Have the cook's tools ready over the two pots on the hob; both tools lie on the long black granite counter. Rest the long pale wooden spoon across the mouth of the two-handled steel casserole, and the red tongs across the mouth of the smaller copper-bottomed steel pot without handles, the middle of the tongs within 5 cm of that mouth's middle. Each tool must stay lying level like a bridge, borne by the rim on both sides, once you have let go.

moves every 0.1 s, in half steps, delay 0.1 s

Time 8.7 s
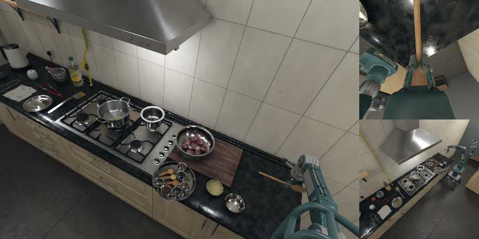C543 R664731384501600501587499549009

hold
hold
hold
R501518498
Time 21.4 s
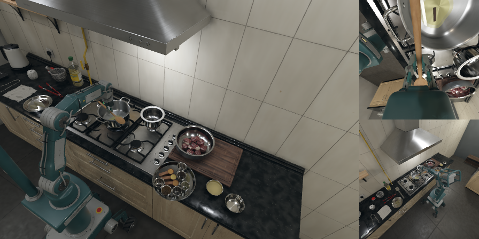C543 R401731505500600500567500574010

R498510550500482500500
R496518568500476500500
R495520576500474500500
R496524575500474500500
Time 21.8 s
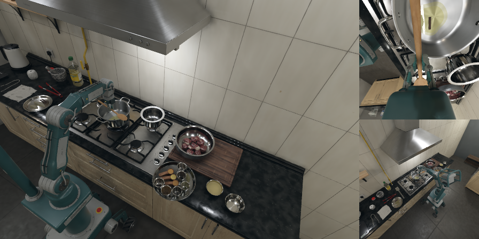C543 R400734517500600500556500583010

R496528566500476500500
R497532552503484499500
R498534537503490499500
R500532519
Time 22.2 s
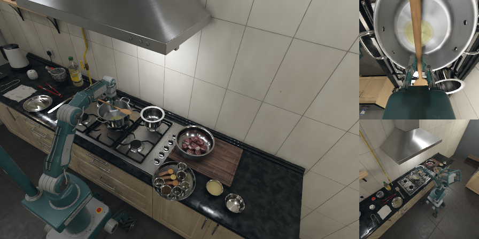C543 R399741530500600500544500590010

R500528506
R501514498
hold
R501496496
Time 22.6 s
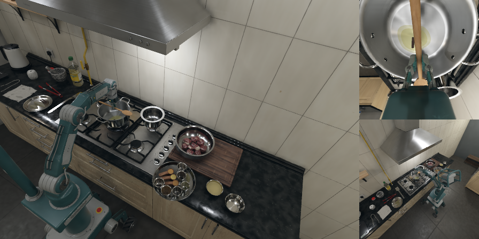C543 R399746532500600500542500591010

hold
R501498498
R499502497
R496504499499500502500
R496506499
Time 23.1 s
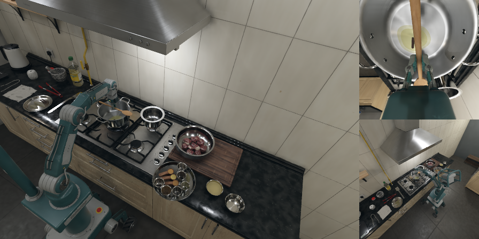C543 R399747532500600500542500591010

R499506497
R501508496
R501508498
R501496498
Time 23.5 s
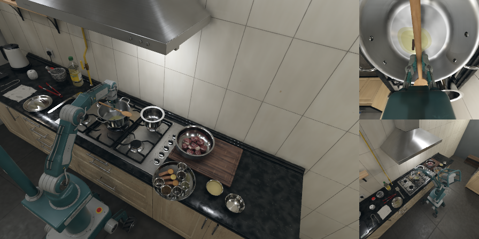C543 R398749533500600500542500591010

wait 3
R501496496
hold
R501496496500500500522
hold
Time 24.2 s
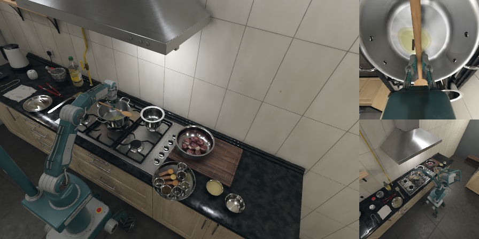C543 R398749533500600500542500591010

hold
hold
R501492498
R501476498
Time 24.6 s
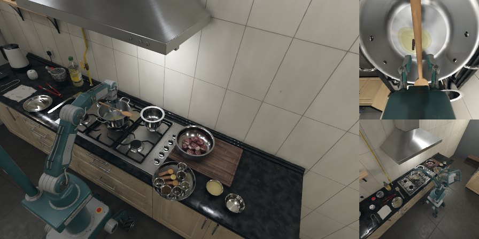C543 R398748532500600500542500591032

R501456496502500501511
R500444494503502503500
R498442493505504510522
R496450492509508518500
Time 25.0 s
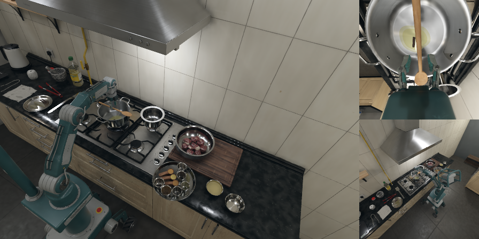C543 R398740532498600501543500590047

R496460488511512523513
R493468483515514524500
R489474482513514524500
R494482485508508513500
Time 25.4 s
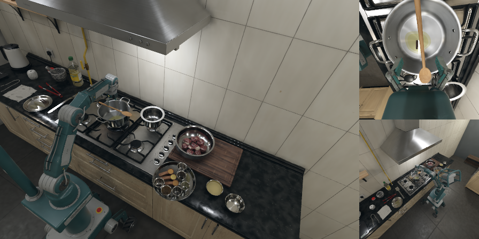C543 R396732530482598511551500586066

hold
hold
hold
B500502500
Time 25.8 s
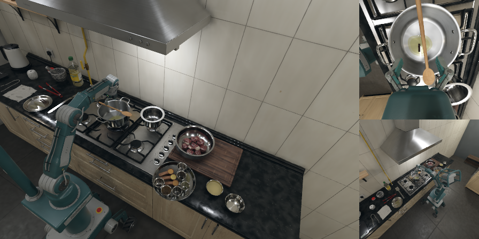C543 R396731529479597514553500585066

B500508500
B500516500
R494498500500500500500 B501524500
B501531500
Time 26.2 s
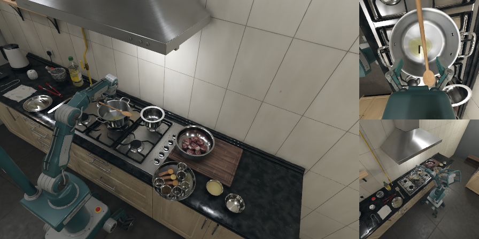C543 R391731531478597514553500585066

B501538500
R496496499 B501544500
B501550499
B501555499
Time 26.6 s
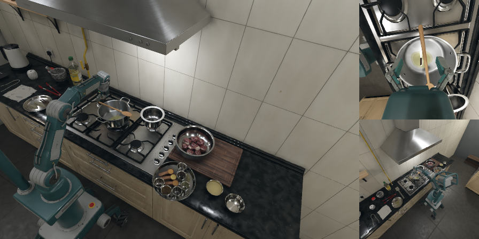C543 R377731539478597514553500585066

B501560500
B501564500
B501568500
B501570500
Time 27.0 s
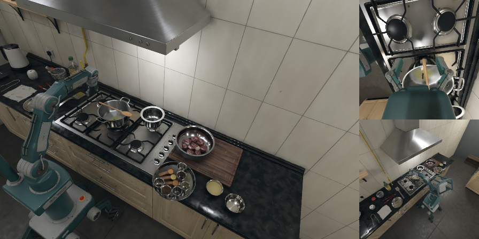C543 R354731551478597514553500585066

B502571500
B502572499
B502572499
B501571500
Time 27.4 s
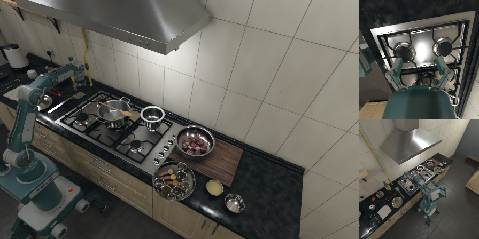C543 R323731568478597514553500585066

B501568500
B501565500
B502562500
B502558500
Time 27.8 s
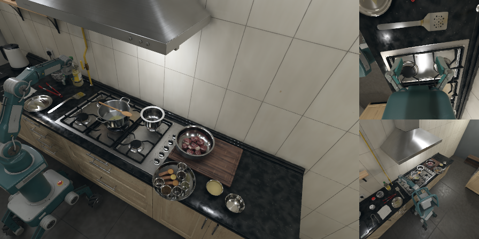C543 R298731582479597514553500585066

B501553499
B501548499
B501541500
B501534500
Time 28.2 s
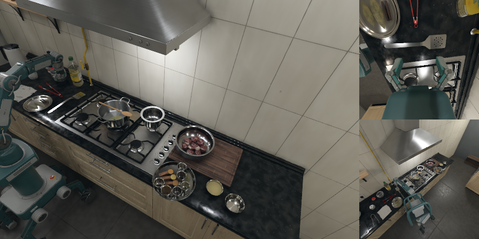C543 R280731592479597514553500585066

B500527500
B500519500
B500512500
hold
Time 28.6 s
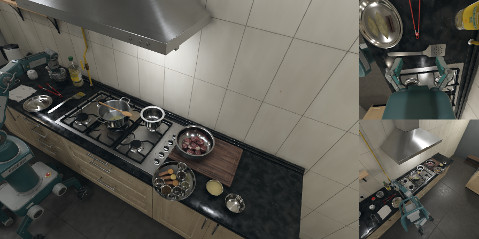C543 R272731596479597514553500585066

hold
hold
hold
hold
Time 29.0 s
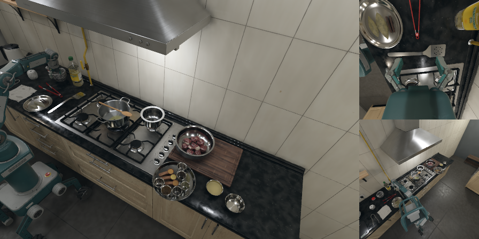C543 R272731596478597514553500585066

hold
hold
hold
hold
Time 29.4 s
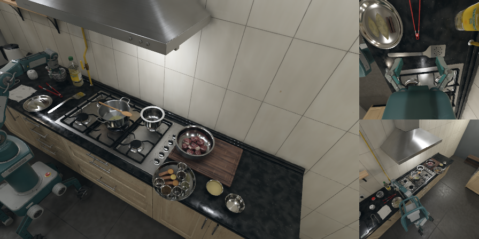C543 R272731596479597514553500585066

R496500499
R477514511
R454530524
R436544533
R428554537
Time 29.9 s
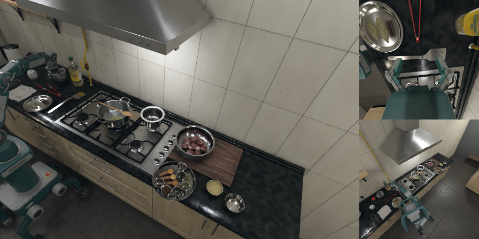C543 R265736600479597513553500585066

R428562537
R435570535
R443576529
R454582522
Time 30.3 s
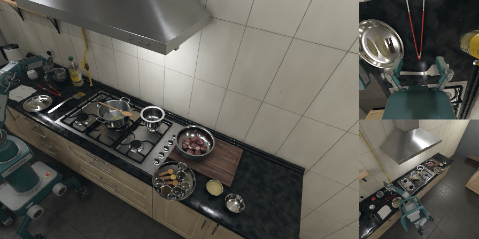C543 R250751608479597513553500585066

R467580516
R478572509
R485560506
R493546502
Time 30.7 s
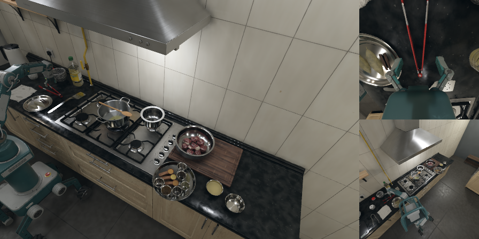C543 R243768612479597513553500585066

R498524499
hold
hold
hold
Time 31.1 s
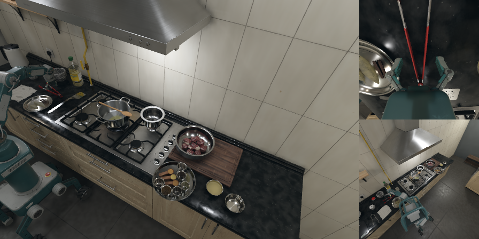C543 R242773612479597514553500585066

R490506503
R478518509501500503500
R476528509
R484528505
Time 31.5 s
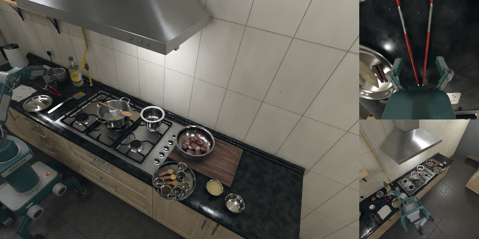C543 R238777614478596514553500585066

R493526502
R498518499
R501510498
hold
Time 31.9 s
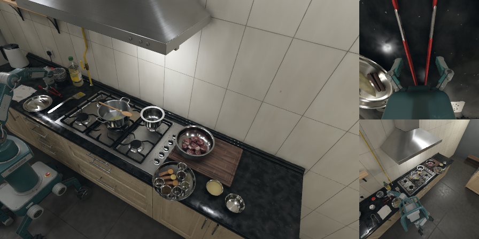C543 R237782615478596514553500585066

hold
R501496496500500500460
R501496496500500500460
R501496498500500500460
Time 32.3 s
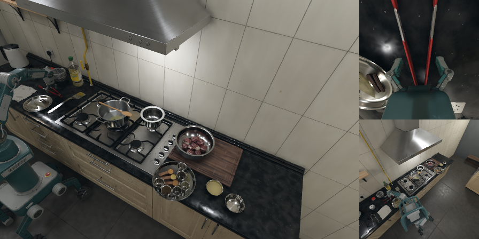C543 R237782615478596514553500585059

R501496498500500500460
R501496498500500500460
R501498496500500500490
R501498496500500500494
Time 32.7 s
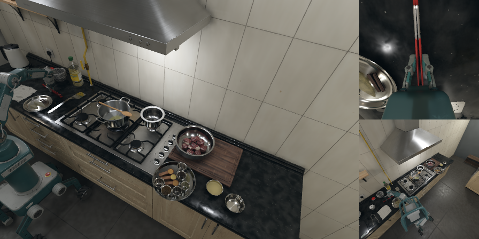C543 R237782615478596514553500585013

R501498498500500500493
R501498498500500500492
R501498498500500500494
R501498498500500500494
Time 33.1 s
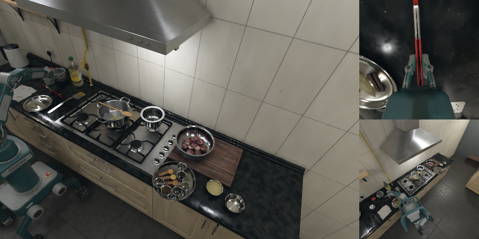C543 R237782615478596514553500585011

R501498498502500501494
hold
hold
R501468498500500500500
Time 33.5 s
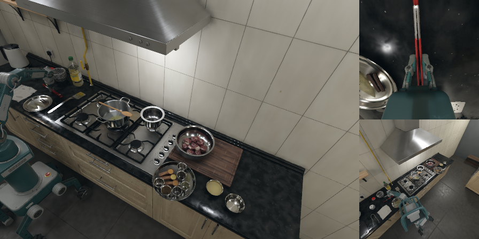C543 R237782615478596514553500585011

R501436498
R501408498
R501396496
R504388495
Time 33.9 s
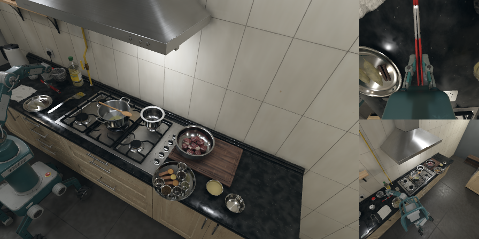C543 R237765615478596514553500585011

R511390493
R525394483500508500500
R541404474500516500500
R559418463500522500500
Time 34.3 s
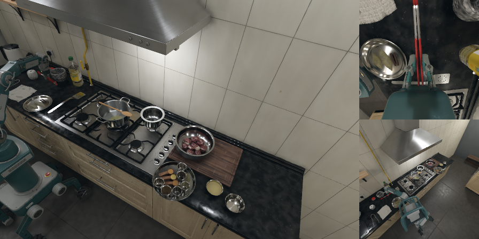C543 R242743612479597515558500581011

R574440456499526502500
R585460449500528500500
R591474445500530500500
R593484443500530500500
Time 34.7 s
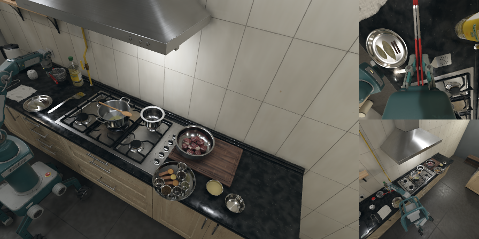C543 R260734602482596519574500567011

R593488443500528500500
R595490444500528500500
R595490444500530500500
R593490445499530497500
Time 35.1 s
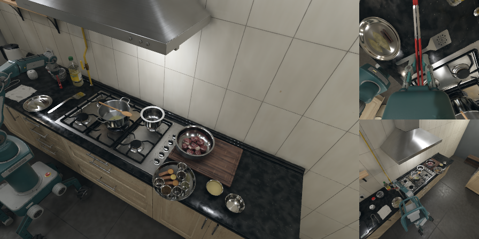C543 R281733591486596523587501550011

R591490445499528497500
R588490446500528500500
R585490449500526500500
R575490454500522500500
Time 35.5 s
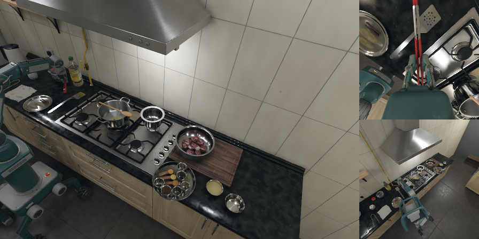C543 R298732581491596525595500533011

R559492463500518500500
R533494478500512500500
hold
hold
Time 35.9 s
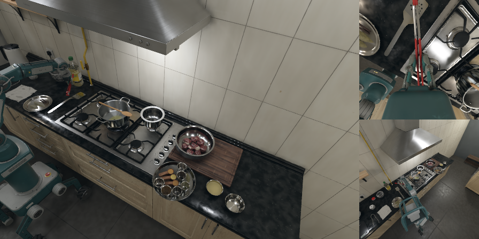C543 R308731575494597525598501522011

hold
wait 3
R498496499
hold
hold
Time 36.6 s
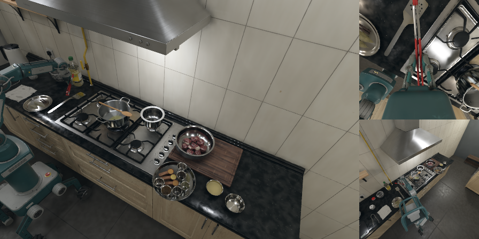C543 R308731575494597525598501522011

hold
B500499500
B500494500
B500487500
B501479500
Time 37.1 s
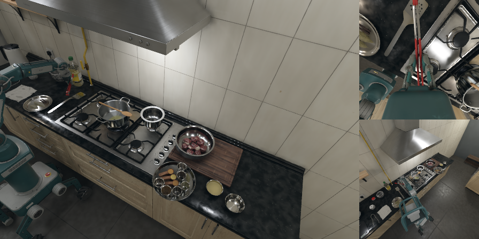C543 R308731575494597525598500522011

B501472500
B501466500
B501460501
B502455501
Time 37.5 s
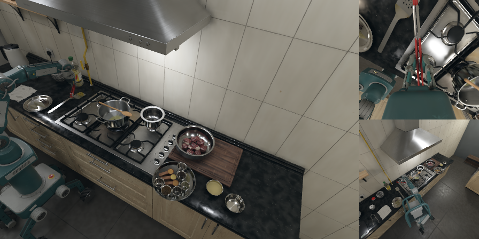C543 R320731569494597525598500522011

B502450500
B502445500
B501440500
B502436500
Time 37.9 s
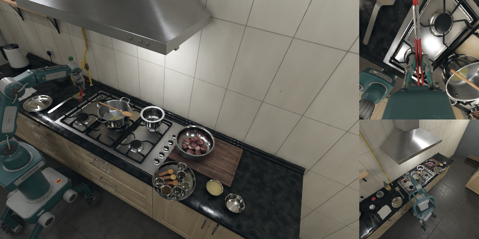C543 R341731560494597525598500522011

B502433501
B502431501
B502429500
B502427500
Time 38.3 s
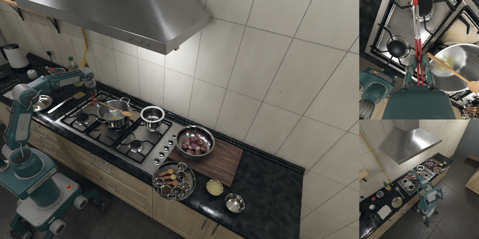C543 R367731547494597525598501522011

B503426501
B502427501
B502428500
B502430500
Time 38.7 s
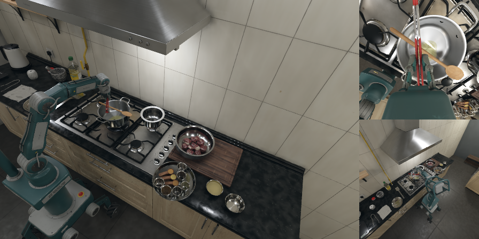C543 R395731533494597525597501522011

B503432500
B502434501
B502437501
B502441500
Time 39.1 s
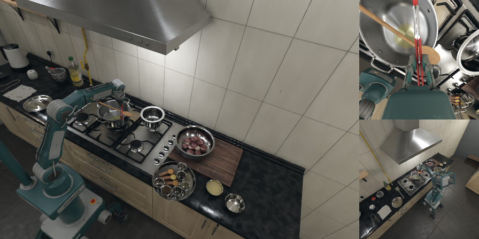C543 R422731521494597525597501522011

B502446500
B501451500
B501457500
B501463500
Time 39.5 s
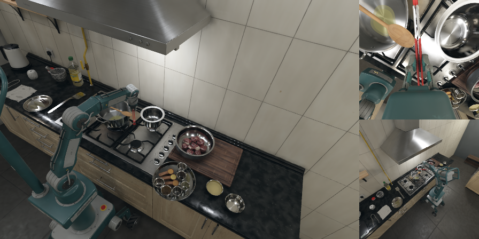C543 R443731511493597525597501522011

B501469501
B501475501
B501482500
B500488500
